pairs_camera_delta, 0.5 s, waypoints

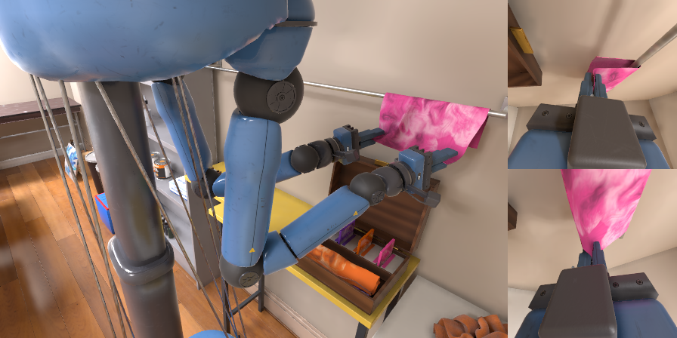R 458 -31 688, 92 -34 17, -22 -84 -49, 6. L 348 -97 820, 94 -31 12, -22 -85 -49, 6. Base. Camera 693, 1 -90 -44

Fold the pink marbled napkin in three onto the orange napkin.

R: position x=+0 y=+1 z=-1 rotation rx=-0.5 ry=-0.7 rz=+1.3 grip=-6 | L: position x=+0 y=+2 z=+0 rotation rx=-0.7 ry=-0.7 rz=+1.3 grip=-6 | base forward=+0 left=+0 turn_left=+0.0
